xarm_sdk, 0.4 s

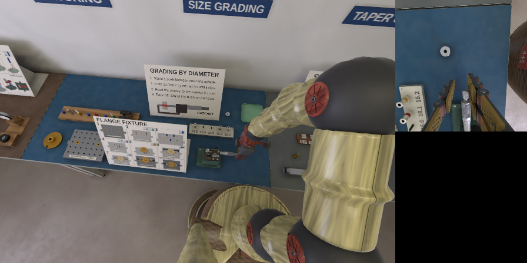R 351 75 77, -1 0 -100, -99 -16 1, 27. Camera 32 209 941, 40 11 -91, 27 -96 0
arm.set_servo_cartesian([350.8, 74.8, 77.2, 179.5, 0.3, -81.0])
arm.set_gripper_position(175)

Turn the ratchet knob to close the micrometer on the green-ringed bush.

arm.set_servo_cartesian([353.1, 75.0, 58.8, 179.8, 0.3, -81.0])
arm.set_gripper_position(170)
